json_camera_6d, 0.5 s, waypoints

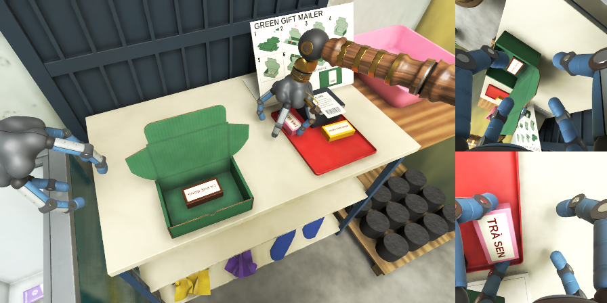R 179 -100 934, -19 67 72, -91 -39 12, 115, tips 0 -74 179, 60 0 178, 0 60 178, -69 4 179. L -313 55 574, 45 45 77, -88 38 29, 90, tips 0 55 179, 55 0 179, 0 -55 179, -55 0 179. Base. Camera 1530, 0 -62 -78
{"right": {"position": [0.179, -0.100, 0.934], "rotation": [-0.358, 0.631, -0.688, -0.914, -0.387, 0.121], "gripper": 0.115, "thumb": [0.000, -0.074, 0.179], "index": [0.060, 0.000, 0.178], "middle": [0.000, 0.060, 0.178], "ring": [-0.069, 0.004, 0.179]}, "left": {"position": [-0.313, 0.055, 0.574], "rotation": [0.167, 0.808, -0.564, -0.876, 0.385, 0.292], "gripper": 0.090, "thumb": [0.000, 0.055, 0.179], "index": [0.055, 0.000, 0.179], "middle": [0.000, -0.055, 0.179], "ring": [-0.055, 0.000, 0.179]}, "base": [0.000, 0.000, 0.000]}

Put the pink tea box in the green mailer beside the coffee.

{"right": {"position": [0.180, -0.114, 0.916], "rotation": [-0.359, 0.631, -0.688, -0.914, -0.387, 0.122], "gripper": 0.114, "thumb": [0.000, -0.071, 0.179], "index": [0.062, 0.000, 0.178], "middle": [0.000, 0.062, 0.178], "ring": [-0.064, -0.001, 0.179]}, "left": {"position": [-0.313, 0.055, 0.574], "rotation": [0.167, 0.809, -0.564, -0.876, 0.384, 0.291], "gripper": 0.090, "thumb": [0.000, 0.055, 0.179], "index": [0.055, 0.000, 0.179], "middle": [-0.001, -0.055, 0.179], "ring": [-0.055, 0.000, 0.179]}, "base": [0.000, 0.000, 0.000]}
